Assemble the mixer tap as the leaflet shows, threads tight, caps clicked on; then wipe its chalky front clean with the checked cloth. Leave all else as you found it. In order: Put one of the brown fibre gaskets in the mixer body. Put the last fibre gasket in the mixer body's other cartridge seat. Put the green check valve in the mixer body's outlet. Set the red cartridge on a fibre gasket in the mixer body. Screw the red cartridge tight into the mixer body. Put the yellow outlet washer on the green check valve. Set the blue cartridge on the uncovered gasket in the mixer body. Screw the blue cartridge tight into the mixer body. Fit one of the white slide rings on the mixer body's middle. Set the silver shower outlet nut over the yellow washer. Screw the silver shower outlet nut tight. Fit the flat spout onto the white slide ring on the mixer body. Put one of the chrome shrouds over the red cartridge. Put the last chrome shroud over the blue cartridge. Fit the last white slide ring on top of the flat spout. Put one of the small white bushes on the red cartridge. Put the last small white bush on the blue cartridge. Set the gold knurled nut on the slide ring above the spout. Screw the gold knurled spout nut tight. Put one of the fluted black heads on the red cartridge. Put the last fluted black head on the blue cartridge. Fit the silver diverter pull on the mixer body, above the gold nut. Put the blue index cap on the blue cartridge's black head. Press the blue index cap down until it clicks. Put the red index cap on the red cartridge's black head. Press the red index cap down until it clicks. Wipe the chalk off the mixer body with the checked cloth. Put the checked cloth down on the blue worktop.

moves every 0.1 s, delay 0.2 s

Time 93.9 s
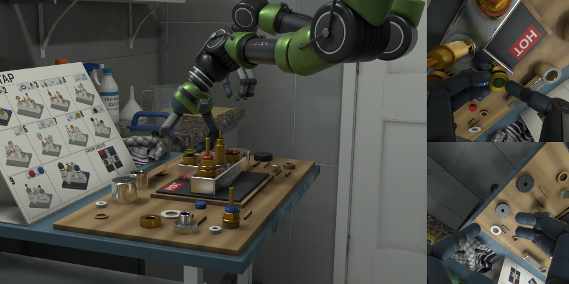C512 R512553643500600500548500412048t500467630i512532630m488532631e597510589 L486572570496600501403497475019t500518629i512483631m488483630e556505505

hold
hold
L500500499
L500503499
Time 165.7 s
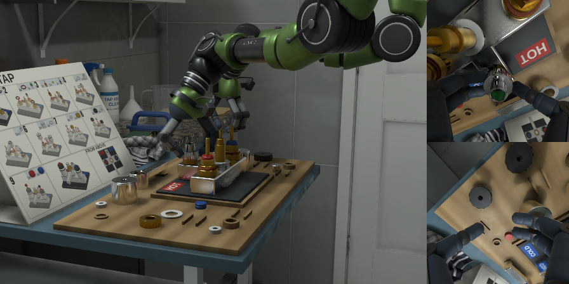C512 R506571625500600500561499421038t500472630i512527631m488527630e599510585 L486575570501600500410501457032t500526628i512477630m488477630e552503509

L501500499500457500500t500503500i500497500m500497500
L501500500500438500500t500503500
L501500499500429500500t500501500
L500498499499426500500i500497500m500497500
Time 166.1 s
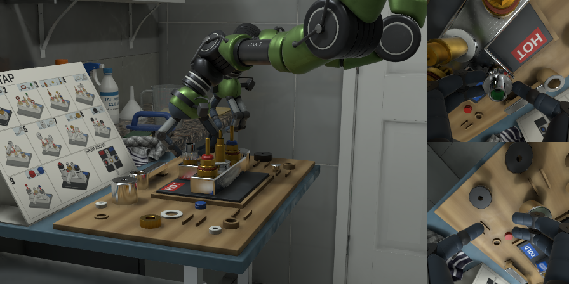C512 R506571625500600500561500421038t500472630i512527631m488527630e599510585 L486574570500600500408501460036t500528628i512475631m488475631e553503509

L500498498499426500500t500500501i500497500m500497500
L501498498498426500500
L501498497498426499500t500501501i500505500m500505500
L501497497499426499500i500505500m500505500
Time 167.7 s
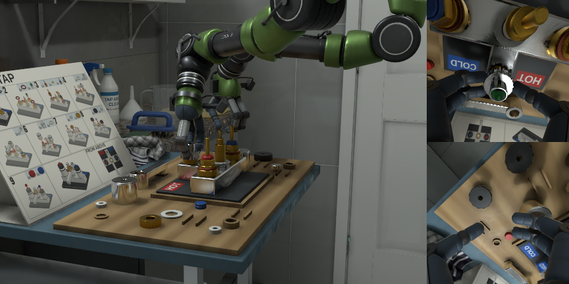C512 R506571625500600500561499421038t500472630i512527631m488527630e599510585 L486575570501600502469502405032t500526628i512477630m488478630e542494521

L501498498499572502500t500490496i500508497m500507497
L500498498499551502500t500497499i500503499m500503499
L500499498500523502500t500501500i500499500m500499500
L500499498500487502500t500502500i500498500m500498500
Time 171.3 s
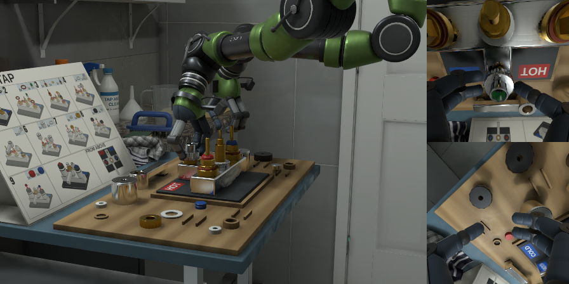C512 R506571625500600500561499421038t500472630i512527631m488527630e599510585 L486575570500600502462501407041t500530629i512471631m488472631e543495520

L501497497499429499500m500505500
L501497497499448498500t500498499i500501499m500501499
L502498497499470498500t500492497i500503498m500503498
Lt500487495i500507497m500507497
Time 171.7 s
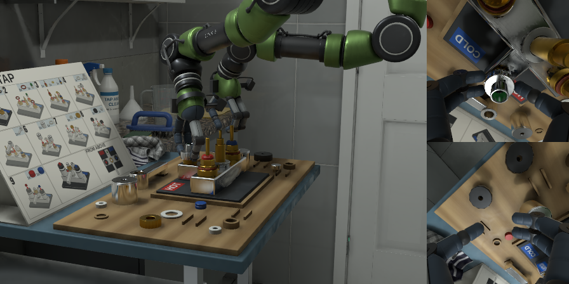C512 R506571625500600500561499421038t500472630i512527631m488527630e599510585 L485575570499600501543501410038t500531630i512475631m488475631e532484527

Lt500485493i500509496m500509496
Lt500488494m500508497
Lt500487494i500511496m500510497
L501498499500512500500
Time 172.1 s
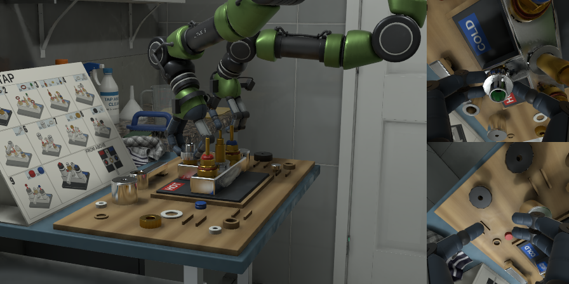C512 R506571625500600500561499421038t500472630i512527631m488527630e599510585 L486575570500600500565500424032t500526628i512477630m488477629e528481527

L501498499501534500500
L501498499500556500500
L501498499500569500500
L501498499499574500500
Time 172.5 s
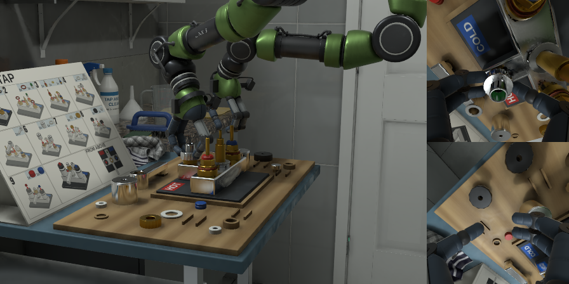C512 R506571625500600500561499421038t500472630i512527631m488527630e599510585 L486575570500600500555500417032t500526628i512477630m488478629e530482527

L501498499499575501500
L501498499499575501500
L501498499499576501500
L501498498499576501500
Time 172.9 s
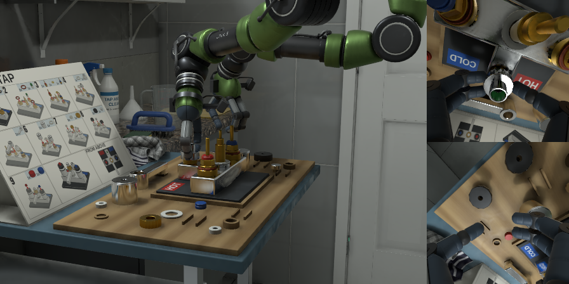C512 R506571625500600500561499421038t500472630i512527631m488527630e599510585 L486575570501600501482502402032t500526628i512477630m488478630e540492522

L501498498499576502500
L500498498499562502500t500493498i500505498m500505498
Lt500501500i500501500m500501500
L500499498500503502500t500502500i500499500m500499500
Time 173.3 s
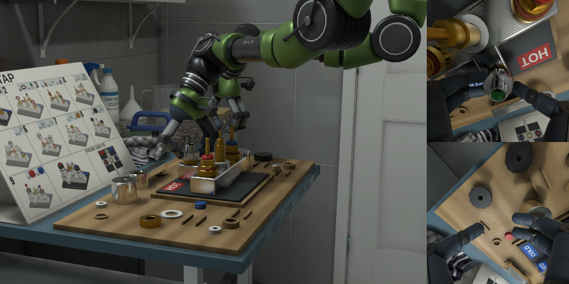C512 R506571625500600500561499421038t500472630i512527631m488527630e599510585 L486575570502600501414502448032t500526628i512477630m488478630e551502511

L501499499500470501500t500503500i500497500m500497500
L501500499500445500500t500503500i500497500m500497500
L500499500500432500500
L500499499500427500500t500501500i500496500m500496500
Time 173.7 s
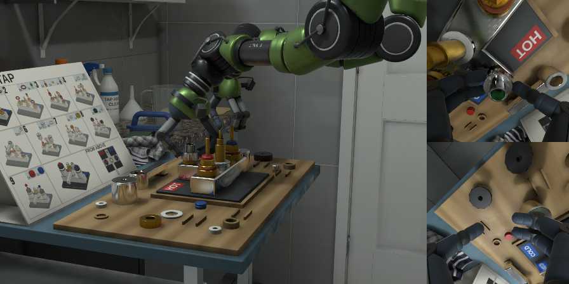C512 R506571625500600500561500421038t500472630i512527631m488527630e599510585 L486575570500600500406500467036t500528628i512476631m488476630e553504508

L500498499499426500500
L501498498499426500500t500500501
L501498497498426500500
L501498497499426499500t500501501i500505500m500505500
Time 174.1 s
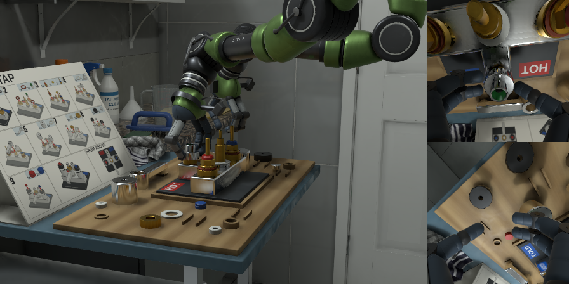C512 R506571625500600500561499421038t500472630i512527631m488527630e599510585 L486575570500600502455502411041t500530628i512472631m488472631e544496519

L501498497499426499500m500505500
L501497497499439499500i500505500m500505500
L502497497499463499500i500505500m500505500
L502498497500497499500t500496499i500502499m500502499
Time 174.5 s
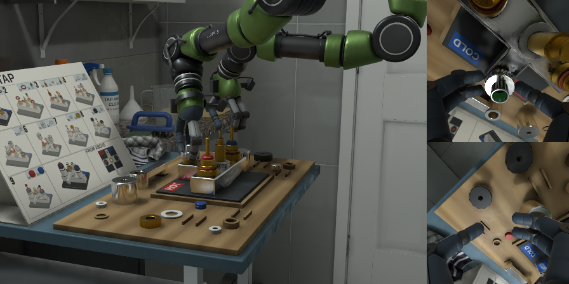C512 R506571625500600500561499421038t500472630i512527631m488527630e599510585 L485575570499600501535501406040t500531630i512474631m488474631e533485526

L502498498500531499500t500490497i500505498m500505498
L502499498500556499500t500495500i500501500m500502500
L502499499500569500500t500499500i500503499m500502500
L501499499500573500500t500494497i500507497m500506498
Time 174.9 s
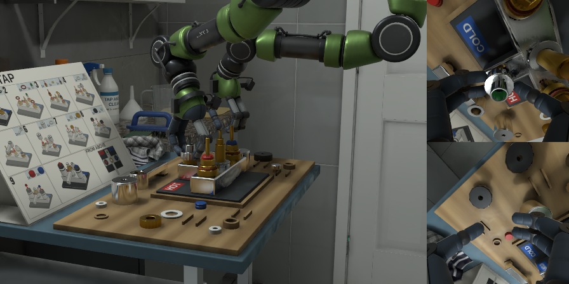C512 R506571625500600500561499421038t500472630i512527631m488527630e599510585 L485575570500600500553500415034t500528629i512477630m488478630e530483527

L501499498500575501500t500488493i500511495m500509496
L501499498499575501500t500486493m500510496
L501499497499576501500i500511496m500510496
L503499497499576501500i500512495
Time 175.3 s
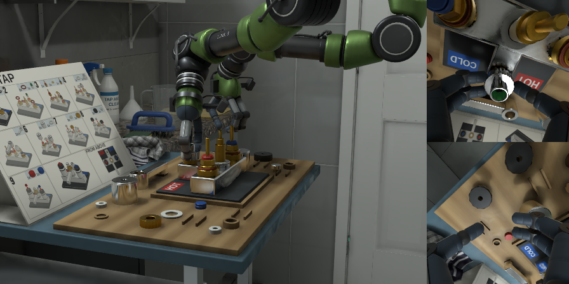C512 R506571625500600500561499421038t500472630i512527631m488527630e599510585 L486575570501600501479502402032t500528629i512478630m488479630e540492522

L503499495499577501500t500488495i500513495
L503499494499564502500
L503500492499542502500t500488495m500507497
L503500490500521502500
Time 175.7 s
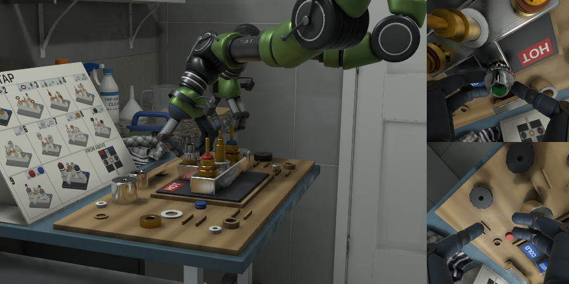C512 R506571625500600499561499421038t500472630i512527631m488527630e599510585 L485575572502600501413502450028t500525627i512476631m488483629e551501511

hold
Lt500491496i500513495m500503498
hold
Lt500494498i500510497m500502499
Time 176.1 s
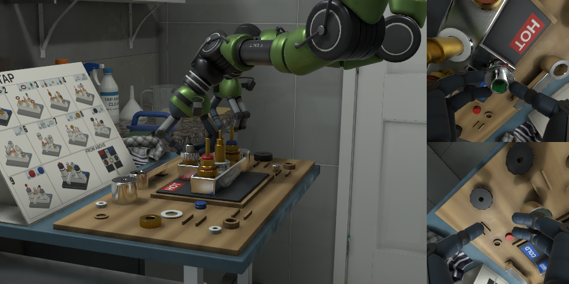C512 R506571625500600499561499421038t500472630i512527631m488527630e599510585 L486574572500600500401500484026t500524627i512476631m488486629e555505506

Lt500498499i500504499m500501499
L501501490500501499500t500501500i500499500m500499500
Lt500502500i500499500m500498500
L501500491t500503500i500498500m500498500
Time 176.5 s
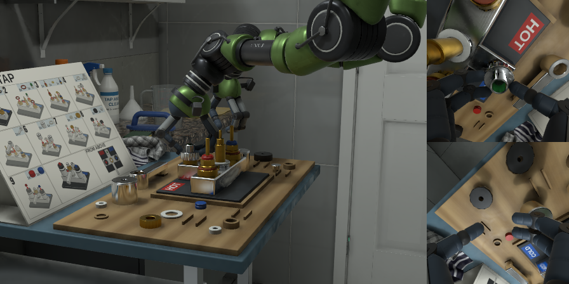C512 R506571625500600499561499421038t500472630i512527631m488527630e599510585 L486574572499600500401500485028t500525627i512475632m488484629e555505505

L501492492500501500500t500504500i500497499m500498499
L501482491499500500500t500505501i500497499m500491499
L498468488499497500500t500513513i500488506m500479507
R500499497 L493460489501492500500t500510515i500487511m500475512
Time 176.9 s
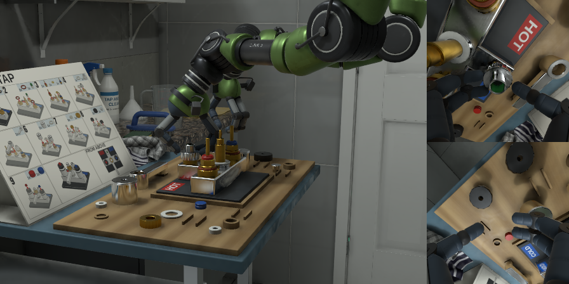C512 R506571625500600499561499421038t500472630i512527631m488527630e599510585 L486573571500600500401500485036t500528627i512472632m488478631e555505505

R495500492500498501500 L487467486501485500500t500506509i500490510m500485511
R488501486498495501500 L482479483500480500500t500504503m500496505
R478502475497491502500 L478490480500477500500t500503501
R469503465495488502500 L477495478500476500500
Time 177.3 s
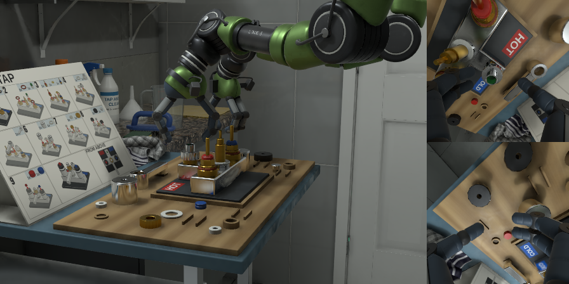C512 R505571623500600500562500421038t500472630i512527631m488527630e599510585 L483563566500600500403500476065t500539640i512458642m488456642e555505503

R463503456494486503500 L478500477500475500500
R460503451494485503500 L478503477500475500500
R458503449493484504500 L478508477499475500500
R457503449493484505500 L478511477499476500500
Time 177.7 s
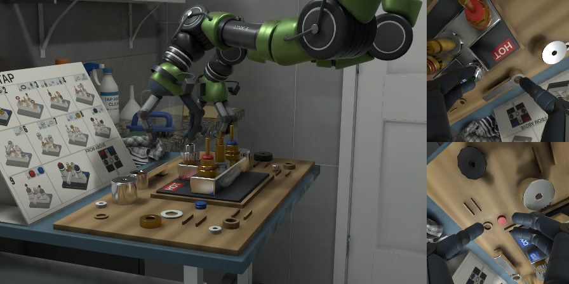C512 R495572613498600494572497430038t500472630i512527631m488527630e594510585 L476561560500600501413500451067t500542641i512459643m488458642e551504505

R457504450493484505500 L477512477499476500500
R457504450493484506500 L477512477500476500500
R458504450494484506500 L477512477500475500500
R459504451494485506500 L478513477500475500500
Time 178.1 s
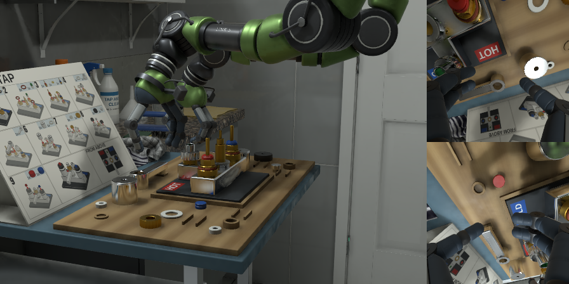C512 R481574597496599487583496444038t500472630i512527631m488527630e585507584 L468565553500600500429500429066t500542641i512459643m488458642e545501507

R463504456495487506500 L478513477500475500500
R468505462495488505500 L478512478500476501500
R476504471496491504500 L480511480500478501500
R483503479497494503500 L483509482499481500500
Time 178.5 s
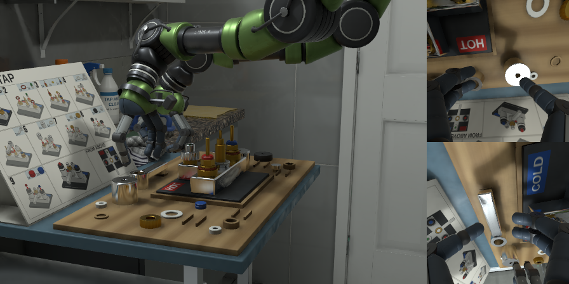C512 R468575581493598480591498459038t500472630i512527631m488527630e574503582 L460569546501600500452501412066t500542641i512459643m488458642e537497509

L488507486499485500500
R497500494499498501500 L492504490500489500500
L496502494
hold
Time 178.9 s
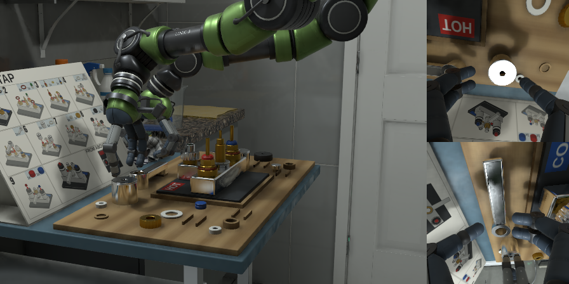C512 R462577575491597476594500465038t500472630i512527631m488527630e567499581 L455573540500600500471500404066t500542641i512459643m488458642e529492510

hold
hold
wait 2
R501499501
L502499501
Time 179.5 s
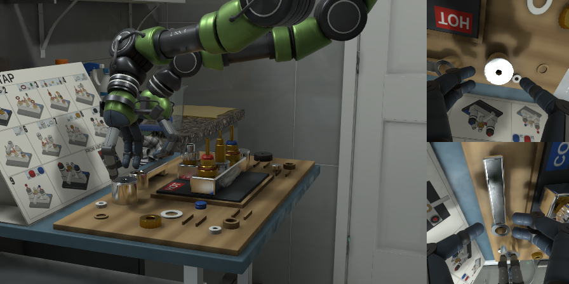C512 R462577574492597476594500466038t500472630i512527631m488527630e567499581 L454573539500600500475500403066t500542641i512459643m488458642e527490510

hold
hold
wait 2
R502506499 L501499499
R503512498500500501500
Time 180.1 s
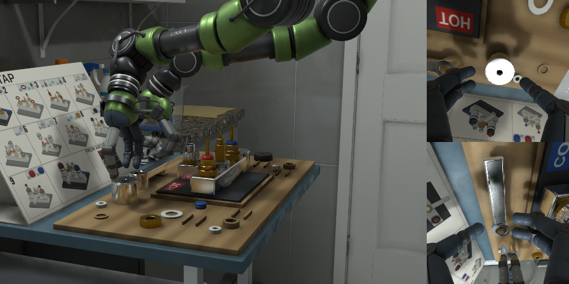C512 R462577575492597476594500466038t500472630i512527631m488527630e567499581 L454573540500600500474500403066t500542641i512459643m488458642e527490511

R503518498
R503520498
R502519499
R502517499t500504500i500496500m500496500
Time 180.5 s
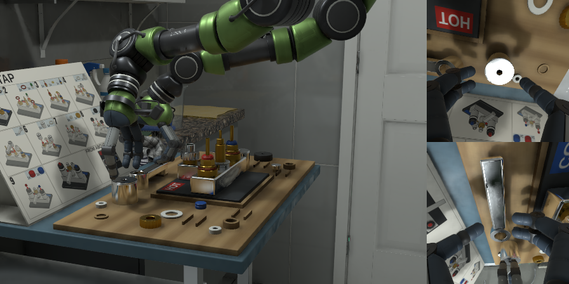C512 R462581574491597476594500466038t500472630i512527631m488527630e566499581 L454573540500600500474500403066t500542641i512459643m488458642e527490510

R502512500t500512500i500488500m500488500
R501508500t500512500i500488500m500488500
Rt500512500i500488500m500488500
Rt500502498i500499499m500499499
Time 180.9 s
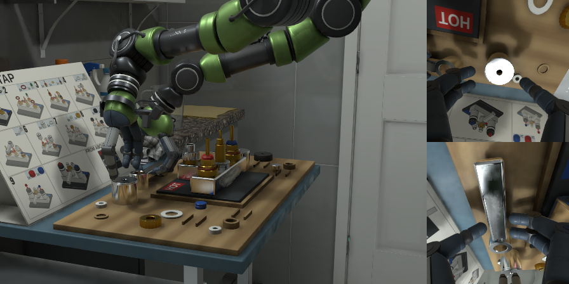C512 R462586574491597476594500466025t500479630i512521631m488520631e564497581 L454573540500600500474500403066t500542641i512459643m488458642e527490510

Rt500506494i500495496m500495496
R502500500t500512490i500492494m500491494
R502492500i500491495
R502481500t500513493i500491496m500490496
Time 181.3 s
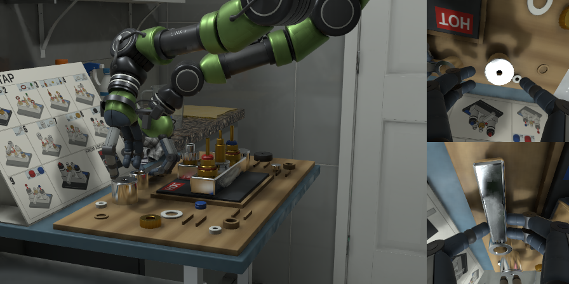C512 R462587574491597476594500466019t500481629i512518630m488518630e563497581 L454573540500600500474500403066t500542641i512459643m488458642e527490511

R503466499500501500500t500512494
R506456498500503500500
R515453497501508499500
R523457496501514499500
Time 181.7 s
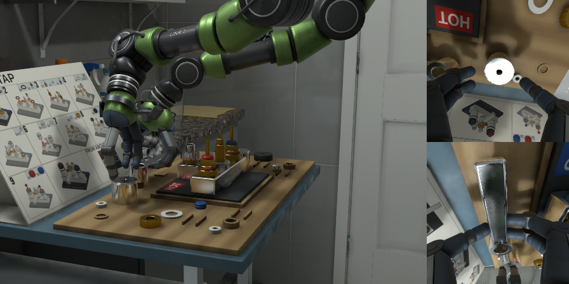C512 R463581574491597476594500465018t500483628i512518630m488518630e566499581 L454573540500600500474500403066t500542641i512459643m488458642e527490510

R530464494502519498500
R534470493502522499500
R536473493502523499500
R536474493501523499500
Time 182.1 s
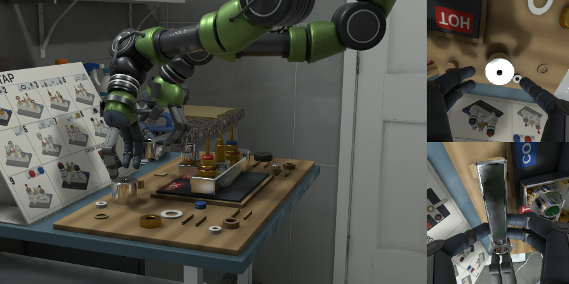C512 R469568573488597479588500452018t500483628i512518630m488518630e576504580 L454573540500600500474500403066t500542641i512459643m488458642e527490510

R536475493501523499500
R536475493501523499500
R537477493501523499500
R536478493500523499500
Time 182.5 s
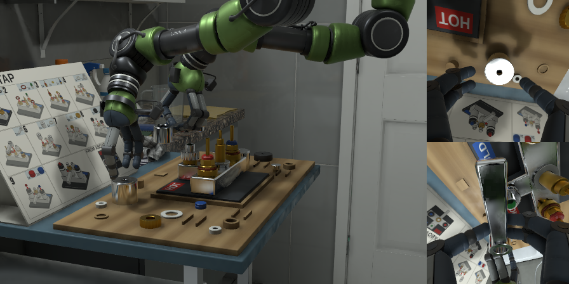C512 R481560571484597483573500431018t500483628i512518630m488518630e587508578 L454573540500600500474500403066t500542641i512459643m488458642e527490511

R537481492500523500500
R536484492500523500500
R536486492500523501500
R536488493500522501500
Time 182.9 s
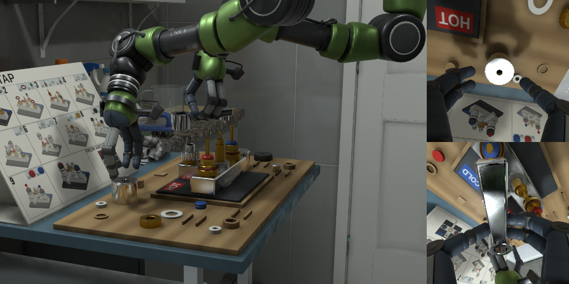C512 R492553568481597488553500415018t500483628i512518630m488518630e596510577 L454573540500600500474500403066t500542641i512459643m488458642e527490511

R536488493500522501500
R536490493499522501500t500511495i500490496m500489495
R535495493499522501500
R532503493499520501500
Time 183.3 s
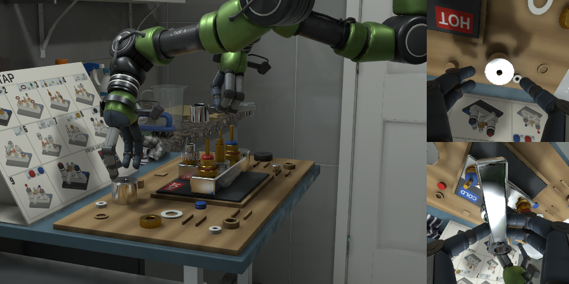C512 R503549566477597493531501405018t500483628i512518630m488518630e603511577 L454573540500600500474500403066t500542641i512459643m488458642e527490511

R524516495499514501500
R515525497499509500500
R507528499500504500500
R503524499
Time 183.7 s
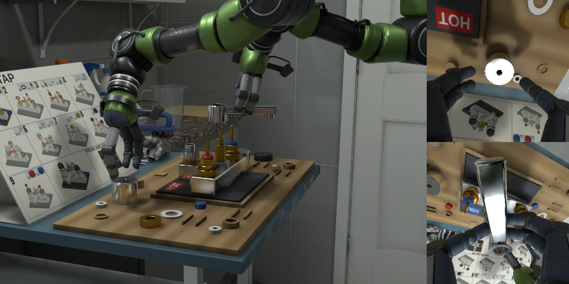C512 R512551565474596497511500401018t500482628i512518630m488518630e608512578 L454573540500600500474500403066t500542641i512459643m488458642e527490511

R501515499500500500500
hold
hold
hold
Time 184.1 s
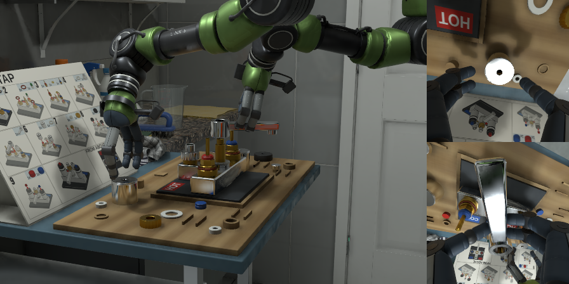C512 R513558564474597498508500400018t500482628i512518630m488518630e610512579 L454573540500600500474500403066t500542641i512459643m488458642e527490511

hold
R501504500499500500500
R502508500498500500500
R502510500
R502509500
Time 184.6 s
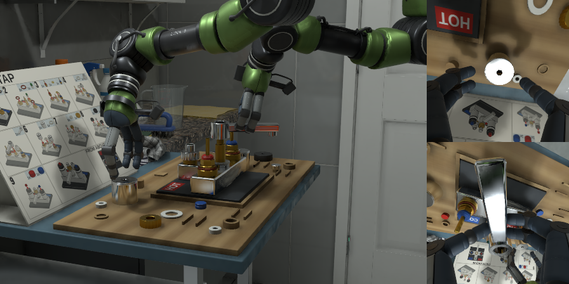C512 R513559564474597497508499400018t500482628i512518630m488518630e610512579 L454573540500600500474500403066t500542641i512459643m488458642e527490511

R501507499499500500500
R501506499
hold
hold
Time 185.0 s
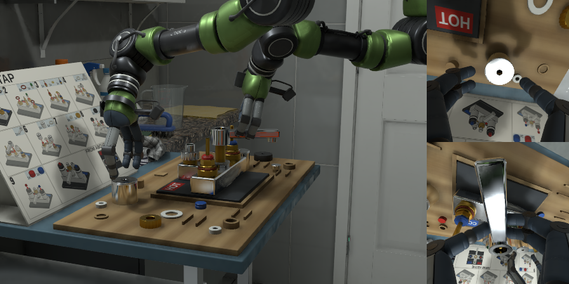C512 R513563564474597496508498400018t500482628i512518630m488518630e610512579 L454573540500600500474500403066t500542641i512459643m488458642e527490511

hold
hold
R501502500
R501504500
R501508498500504500500
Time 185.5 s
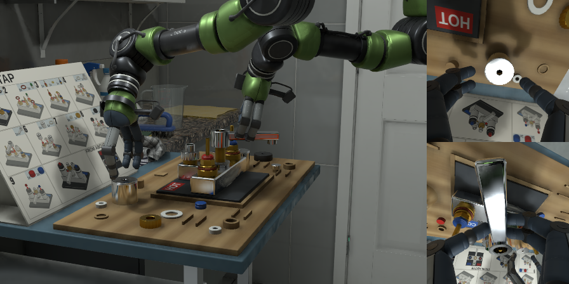C512 R513563564474597495508497400018t500482628i512518630m488518630e610512579 L454573540500600500474500403066t500542641i512459643m488458642e527490511

R501510496500508500500
R501512494500514500500
R501513492500517500500
R500512491500520500500
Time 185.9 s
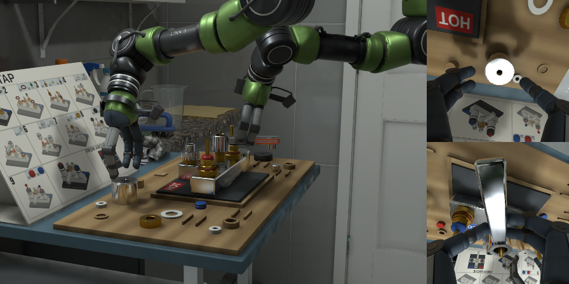C512 R514566564474597497503497400018t500482628i512518630m488518630e610512579 L454573540500600500474500403066t500542641i512459643m488458642e527490511

R500511491500521500500
R500508492500519500500
R500506494500515500500
R500503496500510500500
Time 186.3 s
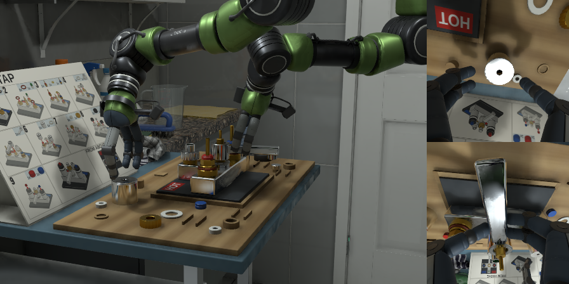C512 R513571561474597502482497402018t500482628i512518630m488518630e605511577 L454573540500600500474500403066t500542641i512459643m488458642e527490511

hold
hold
hold
hold
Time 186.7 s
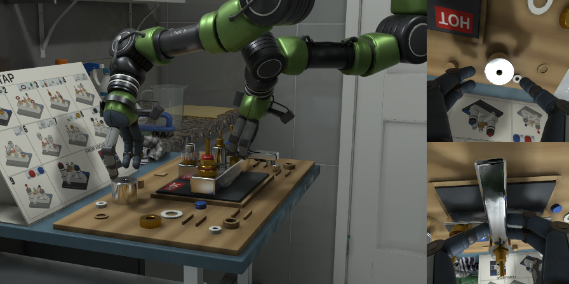C512 R513572560474597505471497404018t500482628i512518630m488518630e601511575 L454573540500600500474500403066t500542641i512459643m488458642e527490511

Rt500511495i500490494m500489494
hold
R501500500
hold
hold
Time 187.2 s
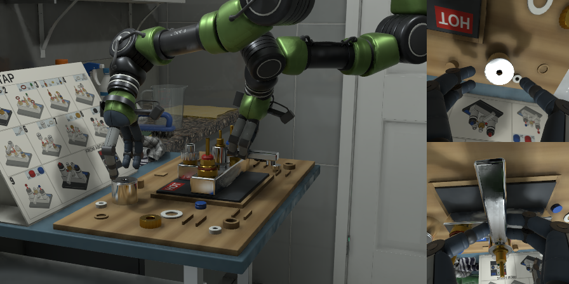C512 R513572560475597505471497404018t500482629i512517630m488517630e601511575 L454573540500600500474500403066t500542641i512459643m488458642e527490511

R501500499t500506498i500495498m500495498 L502505498
R501500499500501500500t500500501i500499500m500499500 L503512496
Rt500498500i500501500m500501500 L504518496499500501500
R501498500t500497500i500502500m500503500 L503521497
